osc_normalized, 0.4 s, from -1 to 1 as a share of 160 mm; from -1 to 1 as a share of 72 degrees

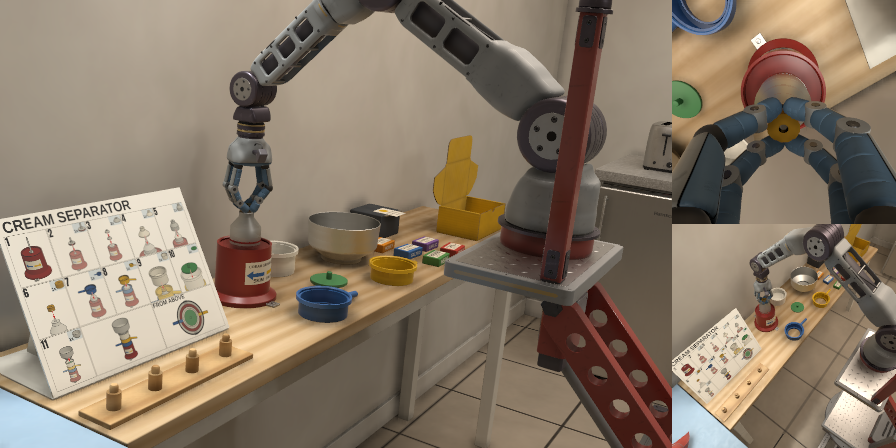R 822 1 213, 0 0 -100, 54 84 0, 0, tips 19 -9 146, 18 8 146, -18 8 146, -18 -7 146. Base. Camera -212 1382 624, 49 -84 -25, -85 -52 8

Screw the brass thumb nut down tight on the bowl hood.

[0.003, 0.000, -0.001, 0.004, 0.005, -0.656, 0.98, 0.000, 0.000, 0.000, 0.000, 0.015, 0.003, 0.000, 0.010, 0.007, 0.000, -0.008, 0.002, 0.000, 0.000, 0.000]
